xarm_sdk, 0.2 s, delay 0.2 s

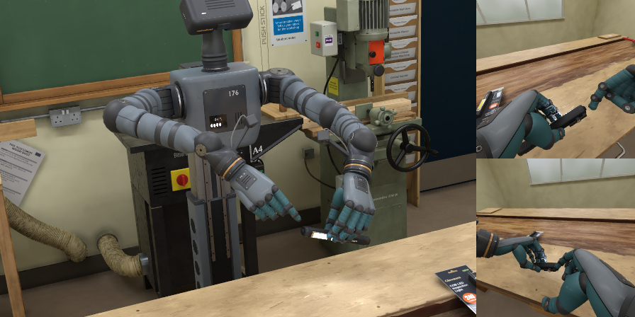R 603 -41 145, -2 65 -76, 100 -1 -4, 41, tips 15 8 124, 15 86 125, 6 44 74, -10 40 66, -22 39 60. L 663 30 98, -9 -53 -85, -99 14 2, 14, tips 14 -28 125, 21 -58 126, 4 -57 125, -13 -56 121, -27 -54 109. Camera 1873 -595 710, -90 32 -30, 35 93 -7
right.set_servo_cartesian([603.1, -41.2, 145.3, -177.1, -40.3, 87.4])
right.set_gripper_position(366)
right.move_thumb(15.3, 8.4, 124.4)
right.move_index(14.9, 85.8, 125.3)
right.move_middle(6.0, 43.8, 74.2)
right.move_ring(-9.7, 40.2, 66.2)
right.move_little(-21.5, 39.0, 59.6)
left.set_servo_cartesian([663.1, 29.7, 98.5, 178.7, -32.2, -97.3])
left.set_gripper_position(128)
left.move_thumb(14.4, -27.9, 124.5)
left.move_index(20.7, -57.8, 125.6)
left.move_middle(4.3, -56.9, 125.5)
left.move_ring(-12.6, -55.5, 121.4)
left.move_little(-27.0, -53.8, 108.5)

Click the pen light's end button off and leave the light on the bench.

right.set_servo_cartesian([610.7, -54.0, 133.4, -177.7, -53.0, 86.5])
right.set_gripper_position(369)
right.move_thumb(15.3, 8.9, 124.4)
right.move_index(14.9, 86.1, 125.3)
right.move_middle(6.0, 43.9, 74.2)
right.move_ring(-10.0, 40.2, 66.6)
right.move_little(-20.5, 39.0, 59.7)
left.set_servo_cartesian([663.1, 29.4, 98.6, 178.7, -32.2, -97.3])
left.set_gripper_position(0)
left.move_thumb(16.4, -49.9, 117.5)
left.move_index(20.3, -47.7, 122.0)
left.move_middle(4.6, -52.0, 123.3)
left.move_ring(-11.6, -51.5, 119.4)
left.move_little(-27.0, -54.8, 108.5)
